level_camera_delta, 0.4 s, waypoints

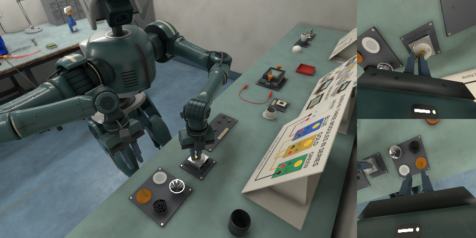R -149 513 394, 24 94 -24, -71 1 -70, 24. L 43 600 480, -1 100 -1, 97 1 23, 11. Base. Camera 671, -2 66 75, 100 3 0

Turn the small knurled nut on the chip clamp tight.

R500500500 L500501500500487500515 B500500500
